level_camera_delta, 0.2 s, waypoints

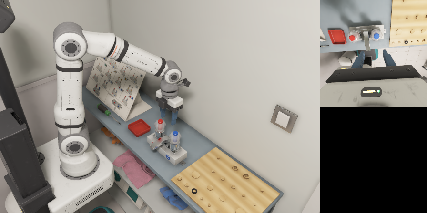R 51 779 912, 0 100 -1, 67 -1 -74, 54. Base. Camera 1873, 1 62 79, 100 -2 0

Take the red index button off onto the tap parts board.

R478511549500501501500 B500500500
